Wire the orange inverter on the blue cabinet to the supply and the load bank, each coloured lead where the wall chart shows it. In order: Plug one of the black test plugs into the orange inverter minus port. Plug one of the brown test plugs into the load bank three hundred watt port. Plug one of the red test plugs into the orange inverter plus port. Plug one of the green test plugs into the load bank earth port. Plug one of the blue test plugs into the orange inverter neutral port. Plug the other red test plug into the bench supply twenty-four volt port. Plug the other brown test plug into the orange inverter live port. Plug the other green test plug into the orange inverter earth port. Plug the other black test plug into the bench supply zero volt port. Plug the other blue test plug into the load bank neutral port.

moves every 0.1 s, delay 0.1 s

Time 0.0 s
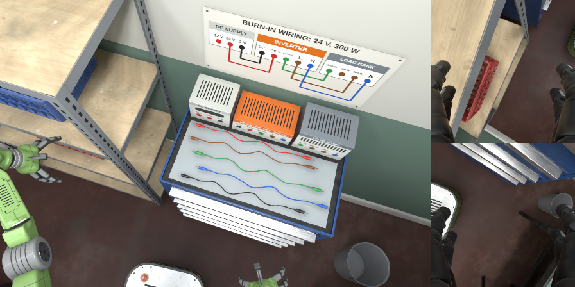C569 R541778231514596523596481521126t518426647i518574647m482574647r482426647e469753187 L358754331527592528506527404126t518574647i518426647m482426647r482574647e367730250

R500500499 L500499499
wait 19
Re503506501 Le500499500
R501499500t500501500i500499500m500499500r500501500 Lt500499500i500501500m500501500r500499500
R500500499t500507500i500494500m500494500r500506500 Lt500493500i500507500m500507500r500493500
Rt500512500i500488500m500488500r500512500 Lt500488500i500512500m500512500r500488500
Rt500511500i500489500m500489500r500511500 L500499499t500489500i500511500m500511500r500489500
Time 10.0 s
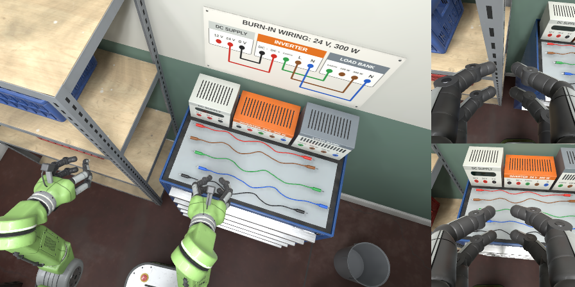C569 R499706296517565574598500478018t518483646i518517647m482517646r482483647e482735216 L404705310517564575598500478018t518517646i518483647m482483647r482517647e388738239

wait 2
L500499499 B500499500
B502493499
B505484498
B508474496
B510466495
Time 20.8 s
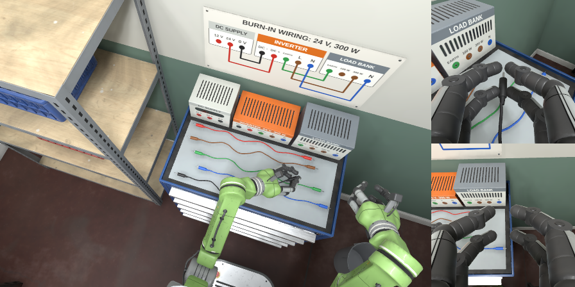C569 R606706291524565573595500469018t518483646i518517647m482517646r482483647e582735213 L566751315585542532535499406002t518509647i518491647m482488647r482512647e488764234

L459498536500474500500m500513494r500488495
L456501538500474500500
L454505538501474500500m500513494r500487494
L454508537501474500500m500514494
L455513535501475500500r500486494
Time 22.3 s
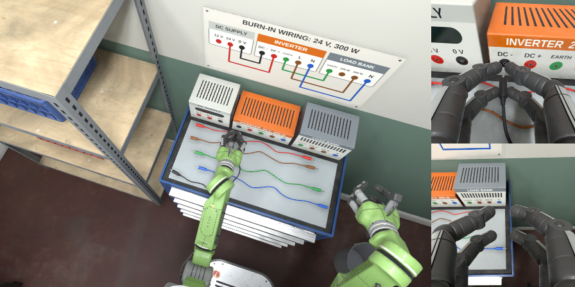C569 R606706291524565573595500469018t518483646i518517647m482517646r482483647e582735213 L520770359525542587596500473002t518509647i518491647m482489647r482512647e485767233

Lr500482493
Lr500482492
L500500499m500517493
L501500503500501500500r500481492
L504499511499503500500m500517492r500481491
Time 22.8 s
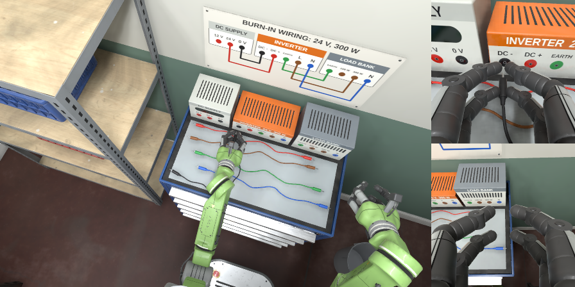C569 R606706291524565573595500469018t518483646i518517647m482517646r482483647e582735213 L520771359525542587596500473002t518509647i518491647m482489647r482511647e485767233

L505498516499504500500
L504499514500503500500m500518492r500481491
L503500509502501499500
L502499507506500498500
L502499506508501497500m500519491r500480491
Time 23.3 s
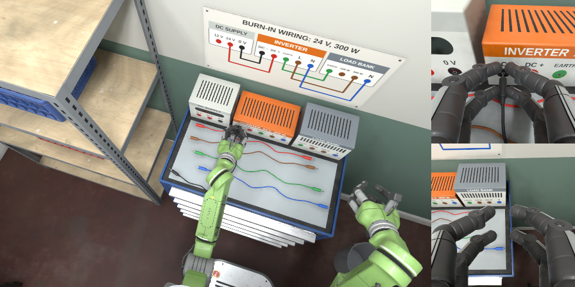C569 R606706291524565573595500469018t518483646i518517647m482517646r482483647e582735213 L523771365529542586595500469002t518509647i518491647m482489647r482511647e486766239

L501500507508501497500r500480491
L501500507506502498500
L501499509505503499500
L500499510504504499500
L499501510502503499500m500518492r500480491
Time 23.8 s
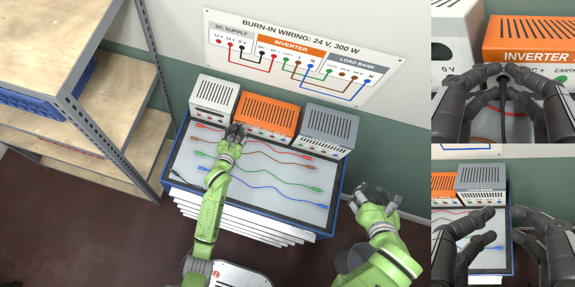C569 R606706290524564573595500469018t518483646i518517647m482517646r482483647e582735213 L523770367533531589594500466002t518509647i518491647m482490646r482510647e486767238

L500502509502503502500r500480491
L502503508503502509500t500501500i500498501
L504503506505501514500m500515494
L505504505506500517500i500498501m500514494r500481491
L505504505i500499501m500513494
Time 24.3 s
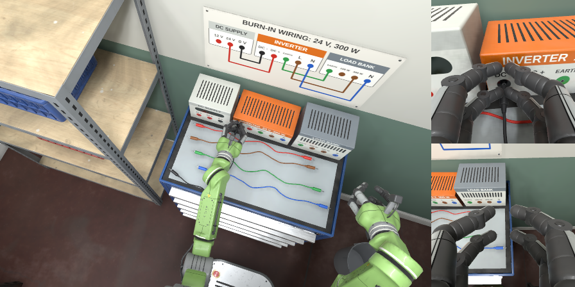C569 R606705290524564573595500469018t518483646i518517647m482517646r482483647e582735213 L523769369534529590592510462003t518509646i518490646m482494645r482509646e486766240

L502504506499500499500m500512494
L499503507495501488500
L498503507493501483500i500502500m500511495r500482491
L497504507492501482500i500501501
L497504508491500482500t501498499m500512495r500484492
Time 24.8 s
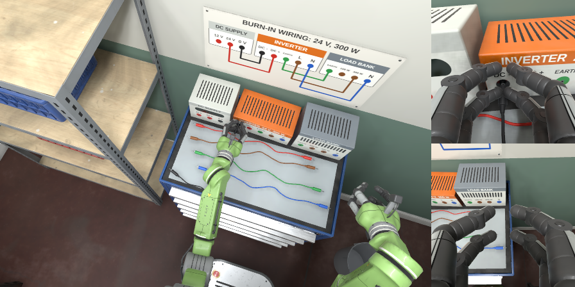C569 R606705290524564573595500469018t518483646i518517647m482517646r482483647e582735213 L523769370535529589592505462004t518511647i518491646m482492646r482507646e486766241

L499504508494500488500t501497499i500499501
L502504506499499501500r500486493
L504504504503499510500t501496499i500497501
L503504501503500510500t501497500i500497501m500512495r500487494
L502504500502500506500i500498501r500487494
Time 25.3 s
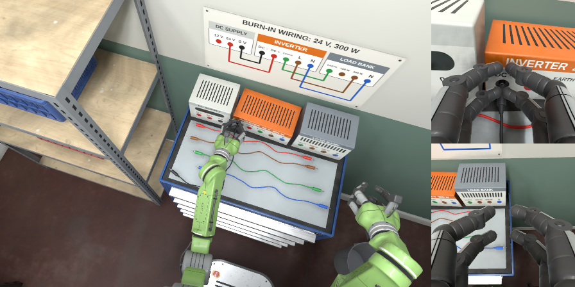C569 R606705290524564573595500469018t518483646i518517647m482517646r482483647e582735213 L523769371538529588592494462002t518509646i518491646m482492646r482507645e485766242

Lt500501500r500488494
Lt500502500m500511496r500488495
hold
Lm500510496r500489495
L500503501t500505500i500494500m500504496r500495496
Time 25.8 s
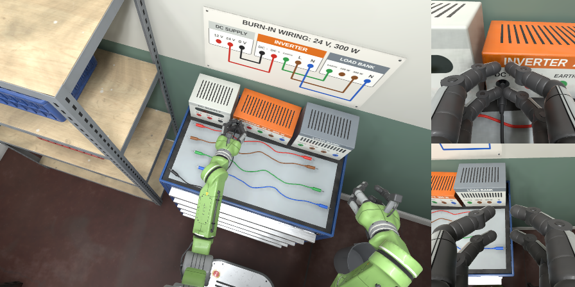C569 R606706290524564573595500469018t518483646i518517647m482517646r482483647e582735213 L523769371537529589592499462004t519509646i518489647m482492646r482507646e485766241

L500501499500500500500t500510500i500488500m500498497r500502497
L499500497i500486501m500496498r500504498
Lt500507501i500487501m500494499r500506499
Lm500493501r500507501
Lt499500500m500494501r500508502
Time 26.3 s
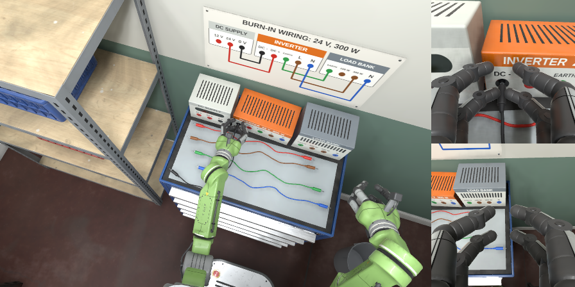C569 R607706291524565573595500469018t518483646i518517647m482517646r482483647e582735213 L523770370537529588592500462024t519519646i518480647m482488644r482511643e485766240

L499498499m500495502r500507503
Lt500499500i500497501
Lm500498502
Li500498501
Li500498501
Li500499501
hold
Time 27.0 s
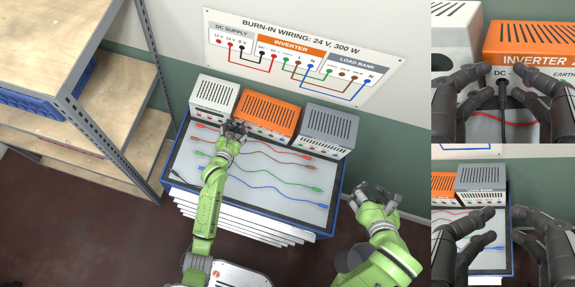C569 R606706291524565573595500469018t518483646i518517647m482517646r482483647e582735213 L523769370536529589593499462025t519519647i518478647m482481647r482519646e485766240

Li500499501
Li500500501
L499501497497500501500t500497500i500505500m500503500r500497500
L497504490490500504500t500495498i500508497m500508497r500493498
L495505487487500505500t500487495i500519492m500519492r500482493
L496503491492500504500t500478490i500530484m500531484r500470485
Lt500500502i500499503m500494503r500502503
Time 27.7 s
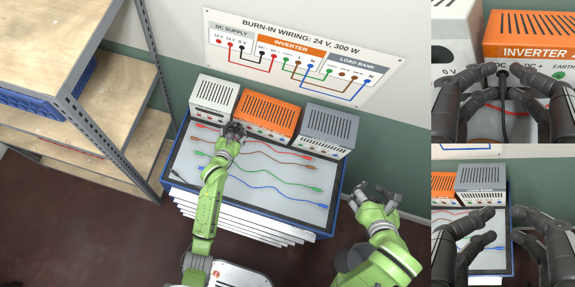C569 R606706291524565573595500469018t518483646i518517647m482517646r482483647e582735213 L522771367535539585593499462009t519513645i518488644m482489644r482512644e485765240

Lt500504504i500494505r500509504
L500501499t500502503i500496505m500490504
Lt500498501i500501501
Lt500496500i500504500
Lt500496500i500505500
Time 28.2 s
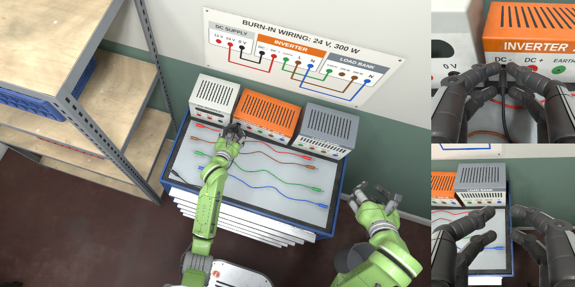C569 R606706291524565573595500469018t518483646i518517647m482517646r482483647e582735213 L521772367534542584593500462003t519509646i518491646m482484646r482516646e485765241

Lt500496500
Lt500489495i500516492m500518493r500482493
Lt500498500i500502500m500501500r500499500
Lt500498500i500502500m500502501r500498501
L500499500t500491496i500514494m500509497r500491497
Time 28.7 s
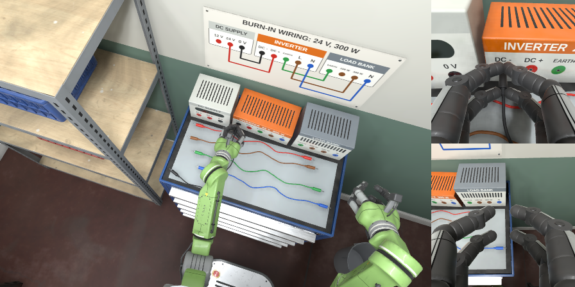C569 R606706291524564573595500469018t518483646i518517647m482517646r482483647e582735213 L521771366534542584593500462000t519506647i518494647m482490644r482510644e485765240

L500498500t500478488i500531481m500527486r500473486
L501498501501500503500t500469479i500542467m500538473r500462473
L503498502503500508500r500463474
L505499504506500513500m500536474
L506499504507500516500
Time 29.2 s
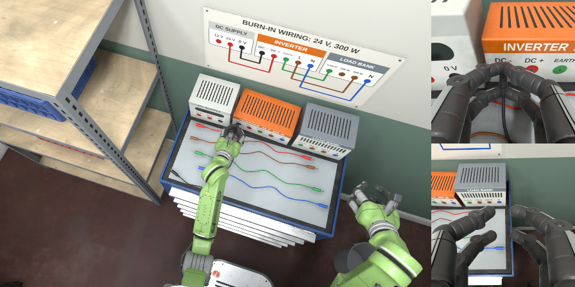C569 R606706290524564573595500469018t518483646i518517647m482517646r482483647e582735213 L521771367532542585592505462000t519504646i518495647m482492645r482509645e486765241

L505499505505500511500
L502499507500500498500
L500499508495500487500
L499499509493501482500
L499498509493501481500
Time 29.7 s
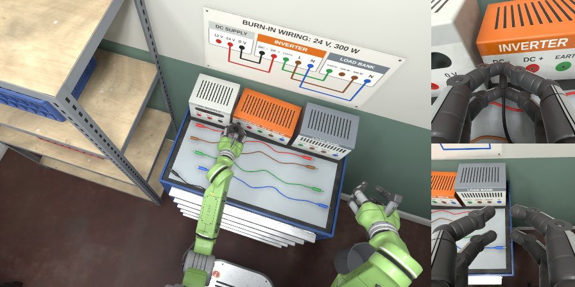C569 R606706290524564573595500469018t518483646i518517647m482517646r482483647e582735213 L522771368529543586592512462000t519504646i518495647m482492645r482509645e487765242

L499500508494500481500
L500499506496500487500m500536475
L503499505502500501500
L504499503505500510500
L503499500505500509500
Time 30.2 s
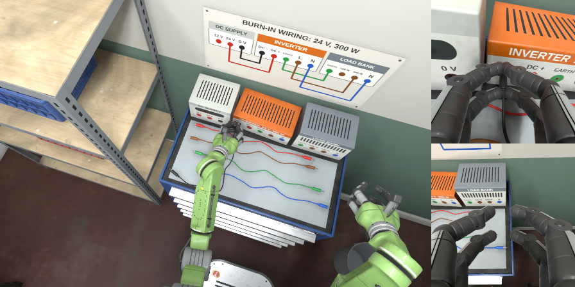C569 R606705290524564573595500469018t518483646i518517647m482517646r482483647e582735213 L521771369539543582592490462000t519504646i518495647m482492644r482509645e485764245

L502499499503500505500
hold
hold
hold
Lt500474482i500539471m500534477r500466477
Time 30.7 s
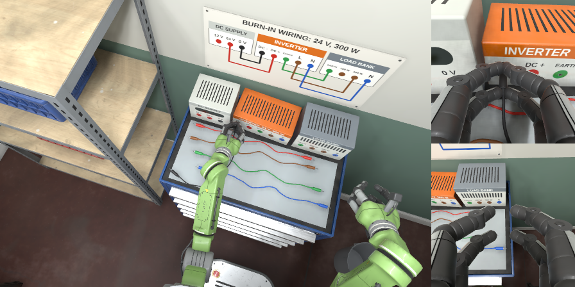C569 R606706291524565573595500469018t518483646i518517647m482517646r482483647e582735213 L522771369535543583592500462000t519504646i518495647m482492645r482509645e486764243

L500500499t500488491i500522485m500519489r500480489
L500499499500500500500t500507499i500497497m500498499r500501499
Lt500515501i500486500m500489502r500511502
Lm500488502r500512502
L499497498t500505501i500493502m500493502r500507502
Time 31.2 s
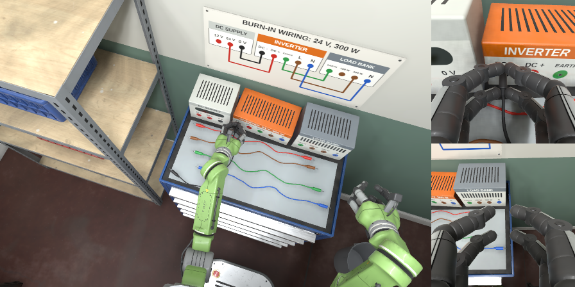C569 R606706291524565573595500469018t518483646i518517647m482517646r482483647e582735213 L522771369535543583592500462003t519511645i518492644m482489645r482511645e486764243

L498489494t500501500i500498501m500499501r500501501
L497480490t500499500
L501476484500505500500
L507478480501510500500
L514481476501515500500
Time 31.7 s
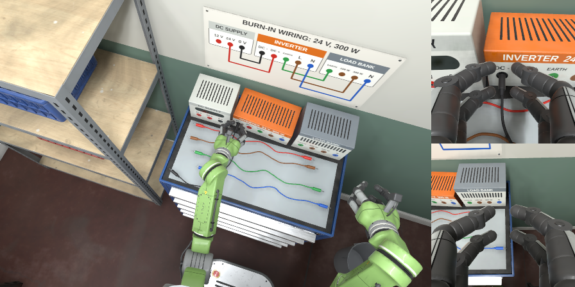C569 R606706291524565573595500469018t518483646i518517647m482517646r482483647e582735213 L521765365537543583591500460018t519517647i518483647m482482647r482518647e485764242

L519485474500519499500
L526491472500524499500
L531496472500528500500
L535499474500529500500
L536500478500530500500
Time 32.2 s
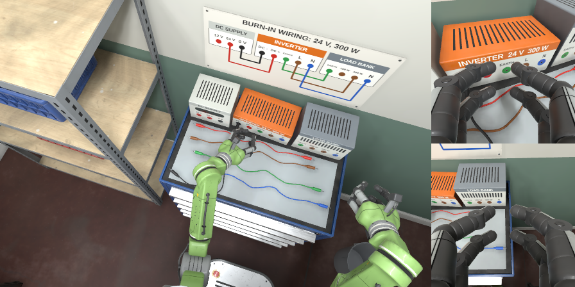C569 R606706291524565573595500469018t518483646i518517647m482517646r482483647e582735213 L533759352563542566572500431018t519517647i518483647m482483647r482517647e484763241

L537503482500531500500
L537503486500531500500
L538504490499531500500
L538505494499530500500
L538507495500528499500
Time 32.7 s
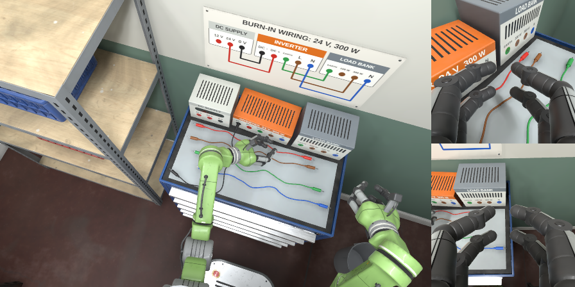C569 R606706291524564573595500469018t518483646i518517647m482517646r482483647e582735213 L552760343587542526528500404018t519517647i518483647m482483647r482517647e487758254

L536509495500525499500
L531514494500519500500
L524517494500513500500
L514513494500507500500
hold
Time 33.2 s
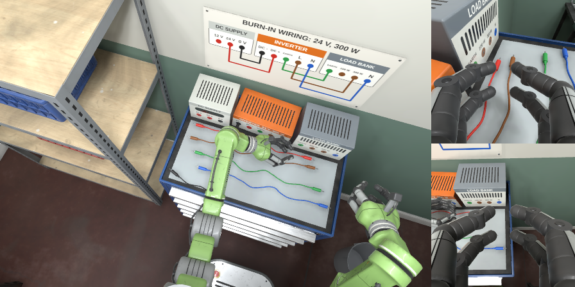C569 R606706291524565573595500469018t518483646i518517647m482517646r482483647e582735213 L569767340590542491490500400018t519517647i518483647m482483647r482517647e494749270

hold
hold
hold
hold
B500496500
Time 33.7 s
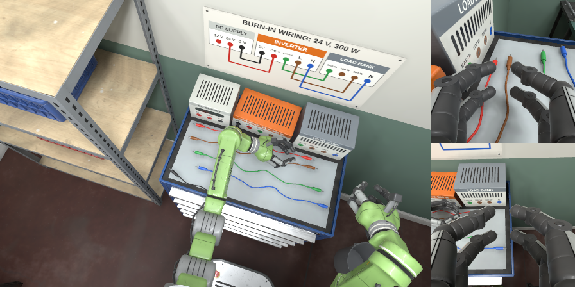C569 R606706291524564573595500469018t518483646i518517647m482517646r482483647e582735213 L571768339590542489488500401018t519517647i518483647m482483647r482517647e495749271

B500485500
B500470499
B500461499
B500462499
B500472499
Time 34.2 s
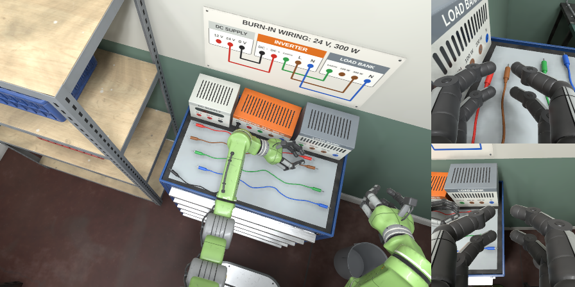C569 R617706287524565572595499469018t518483646i518517647m482517646r482483647e592735209 L582768335590542489488500401018t519517647i518483647m482483647r482517647e504749268

hold
hold
hold
hold
L503499498
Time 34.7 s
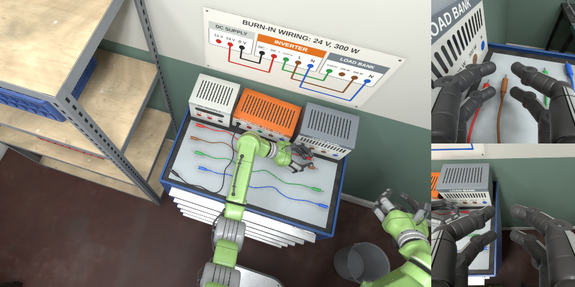C569 R621705286524565572595499469018t518483646i518517647m482517646r482483647e598734208 L586768334590541489488500401018t519517647i518483647m482483647r482517647e511749266

hold
hold
hold
hold
hold
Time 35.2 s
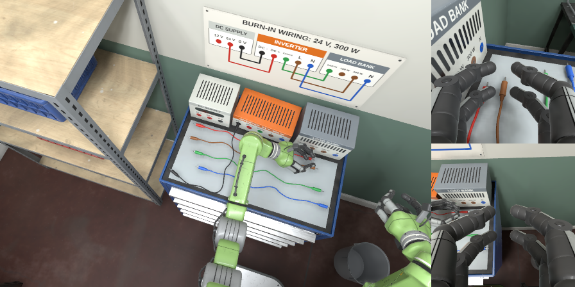C569 R624706285524565573595500469018t518483646i518517647m482517646r482483647e598735207 L589768333590542489488500401018t519517647i518483647m482483647r482517647e511749266

L503508499
L512517497
L516521496
L514518496
L507513496
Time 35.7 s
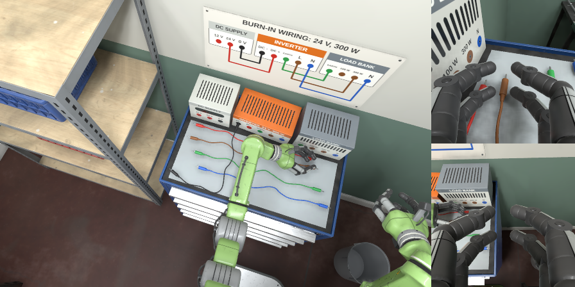C569 R623706285524565572595500469018t518483646i518517647m482517646r482483647e598735207 L592775333590542489487500401018t519517647i518483647m482483647r482517647e513749266

L501509495
L498506494
L498506494
L499505496
L500502498
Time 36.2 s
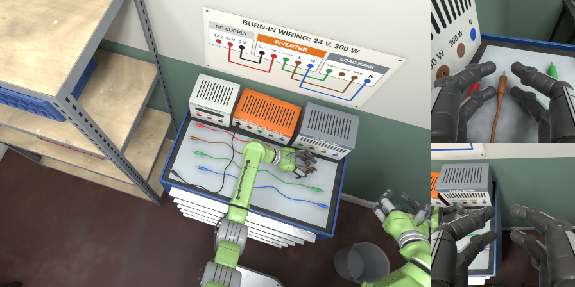C569 R622706285524564573595500469018t518483646i518517647m482517646r482483647e598735207 L593778331590542489488500401018t519517647i518483647m482483647r482517647e513751264

Lt500497500i500503500m500503500r500497500
Lt500495500i500505500m500505500r500495500
Lt500495500i500505500m500505500
Lt500495500i500505500m500506500r500494500
Lt500495500i500505500m500506500r500494500
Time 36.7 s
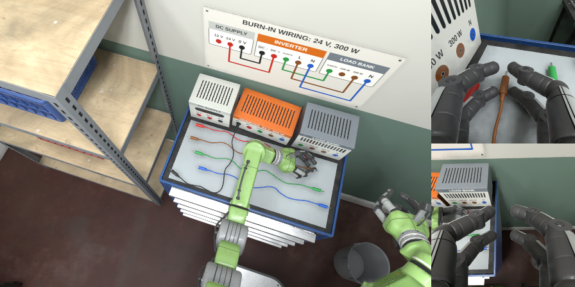C569 R623706285524564573595500469018t518483646i518517647m482517646r482483647e598735207 L593778331590542489488500401008t519512647i518488647m482487647r482515647e513751264

Lt500495500i500505500m500503500r500493499
Lt500495500i500506500m500501499r500498499
Lt500498499i500505498m500508497r500491497
Lt500494497i500510495m500514494r500485494
Lt500497497i500507496m500511496r500487495
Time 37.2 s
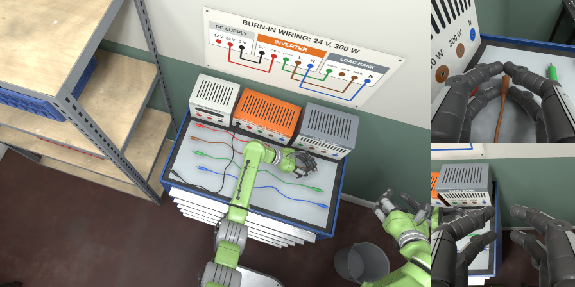C569 R623706285524564573595500469018t518483646i518517647m482517646r482483647e598735207 L593778331590541489488500401000t519507647i518494647m482490647r482514648e513751264

Lt500500499i500500499m500504498r500492497
L499501499t500503501i500497501m500501500r500495499
L499499499i500496501m500501500
L499491499
L500482499t500501500m500502499r500494498
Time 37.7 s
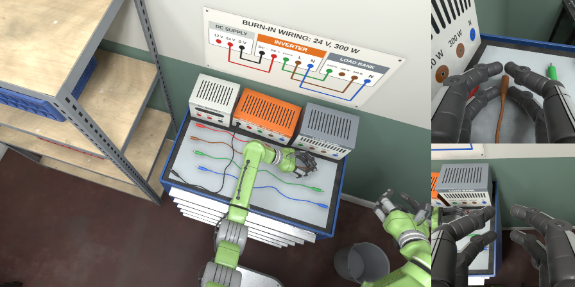C569 R623706285524565573595500469018t518483646i518517647m482517646r482483647e598735207 L593778331590542489488500401002t519509647i518491647m482488648r482514648e513751264

L500475499r500493498
L500476498m500504498
L499484498r500493498
Lm500506498
Lr500493497
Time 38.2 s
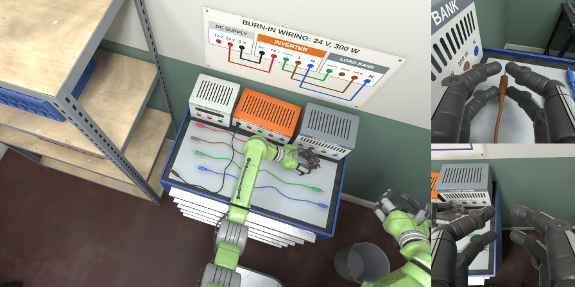C569 R623706285524564573595500469018t518483646i518517647m482517646r482483647e598735207 L593769330590542489488500401003t519510647i518490647m482487648r482512648e513750264

L500500500m500507497r500492497
hold
Lm500508497r500492497
Lm500508497r500492496
L500498498500498500500m500509497r500491496
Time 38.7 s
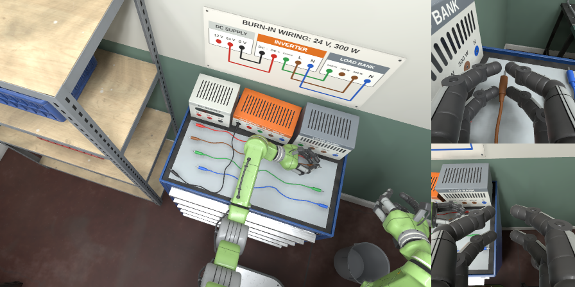C569 R623706285524565572595500469018t518483646i518517647m482517646r482483647e598735207 L593769331590542489488500401004t519510647i518490647m482488647r482511647e513749264

L501496496500489500500
L502494494500480500500m500510496r500491496
L503492492500476500500
L503491492500475500500m500511496r500490496
L504492492500475500500m500511496
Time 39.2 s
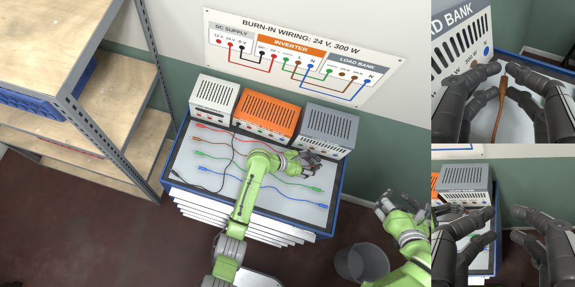C569 R623706285524565572595500469018t518483646i518517647m482517646r482483647e598735207 L594767329590542513515500401004t519510647i518490647m482488647r482511647e511756253

L503492493501475500500m500512496
L503492494501475500500r500489496
L504492493501474499500
L504492493501474499500m500512495r500488495
L504492493500475500500m500513495
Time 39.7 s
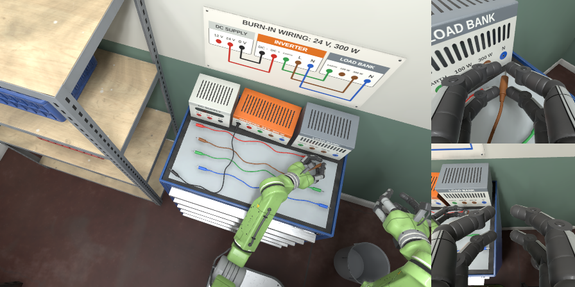C569 R623706285524565572595500469018t518483646i518517647m482517646r482483647e598735207 L595763327575542551556500417004t519510647i518490647m482489647r482512647e510762235

L505494494500475500500r500487495
L506496495501475500500
L507499496501474500500
L508501497500475500500m500514494r500486494
L509505499500477500500
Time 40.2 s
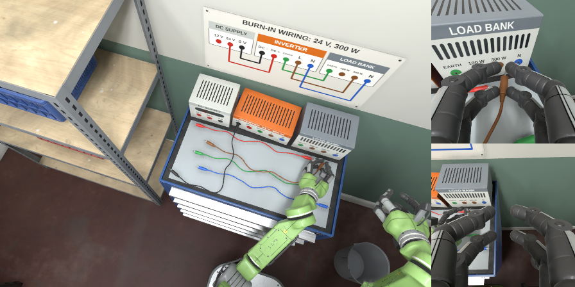C569 R623706285524565572595500469018t518483646i518517647m482517646r482483647e598735208 L598761326547542578586500449004t519510647i518490647m482489647r482512647e513762229

L509508502500479501500r500485494
L509511504500482501500
L508513506500486500500m500515494
L506516508500492500500m500515493r500485493
L503517509r500484493
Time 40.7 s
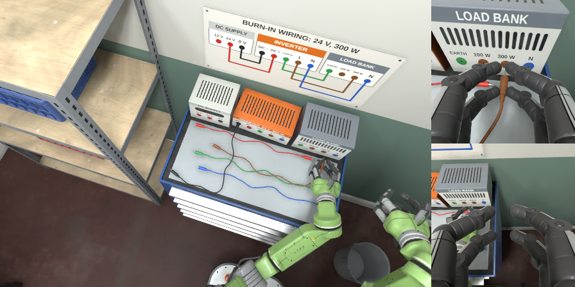C569 R623706285524565572595500469018t518483646i518517647m482517646r482483647e598735208 L602766328521542588597500477004t519510647i518490647m482489647r482512647e525759232

L500511505
Lm500516493
Lr500483493
L499500499r500483492
hold
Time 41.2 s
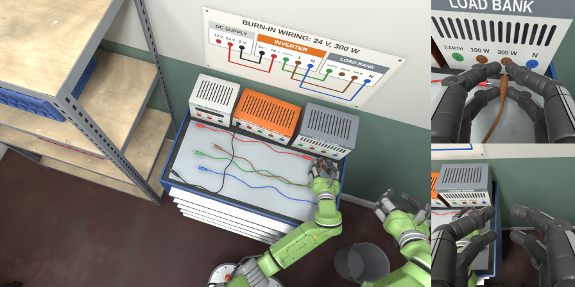C569 R623706285524565573595500469018t518483646i518517647m482517646r482483647e598735207 L602770330520542589598500478004t519510647i518490647m482489647r482511647e527759233

L500500504r500482492
L502499512500501500500m500517493
L504499516500502499500m500517492
L504499514
L502500509r500481491
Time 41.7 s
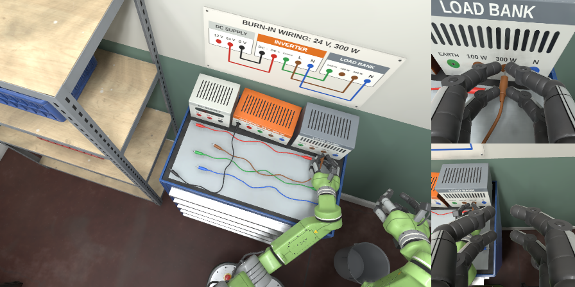C569 R623706285524565573595500469018t518483646i518517647m482517646r482483647e598735207 L604771335521542588597500477004t519510647i518490647m482489647r482511647e528758235

L501498507502500500500m500518492
L502499506504500502500
L504499507506500508500m500518492r500481491
L505500506507500513500
L505500504507500516500
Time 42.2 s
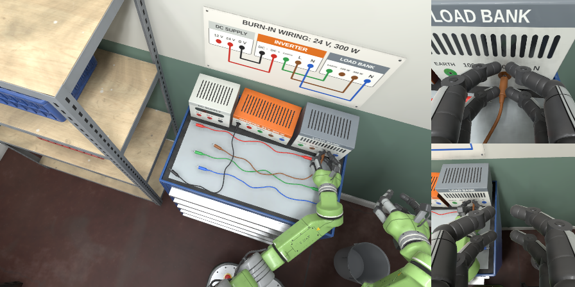C569 R623706285524564573595500469018t518483646i518517647m482517646r482483647e598735207 L605770338519539590597508477004t519510647i518490647m482489647r482510646e531757238

L503501503505500510500m500519492r500481492
L499502503500500497500m500517492r500484493
L495501504496500486500
L494501505494500482500m500516493r500485494
L494502505494500481500
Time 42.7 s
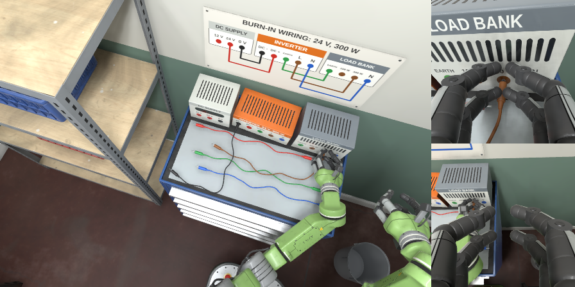C569 R623706285524564573595500469018t518483646i518517647m482517646r482483647e598735208 L606770339519537591597508477004t519510647i518490647m482491646r482507645e532756238

L495503505494500481500r500486494
L497503505496500487500
L500503505500500501500t500498499r500487494
L502503503503499510500t501496499r500488495
L502503501503499510500m500515494r500489495
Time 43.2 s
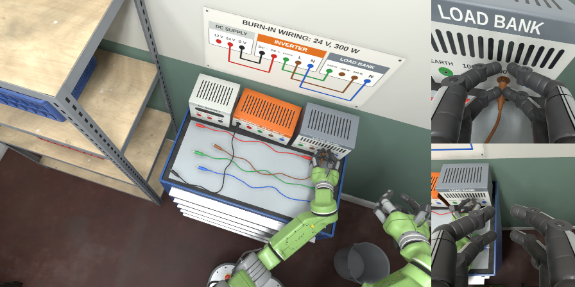C569 R623706284524564573595500469018t518483646i518517647m482517646r482483647e598735208 L605769340525538589597492476005t518511647i518490647m482491646r482507646e528757238

L500504500502499505500
L499504500501500502500t500501500
Lm500514494r500490495
hold
Lr500490495
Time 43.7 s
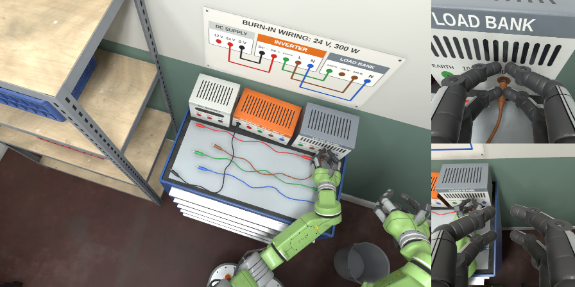C569 R623706285524564573595500469018t518483646i518517647m482517646r482483647e598735208 L605769340522538590597499476003t519509646i518490647m482492646r482508646e530757238

L499503500t500505500i500496500m500507495r500496496
L499501499t500510500i500491500m500501496r500502497
L499500498i500491500m500498497r500504498
Lt500509501m500495499r500505499
L500499497t500507501m500494500r500506500
